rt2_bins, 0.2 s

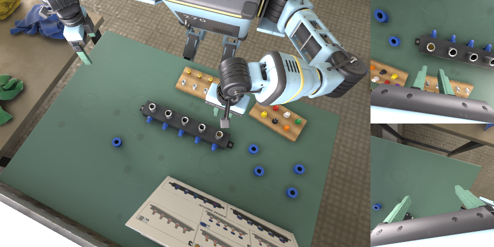R 420 -335 992, 0 0 -100, -93 -37 0, 110. L 506 165 959, 0 0 -100, -10 -100 0, 28. Base. Camera 819 156 1628, -34 -13 -93, -32 95 -1

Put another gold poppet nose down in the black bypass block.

0 128 128 128 128 128 128 0 90 120 126 128 128 128 191 128 128 128
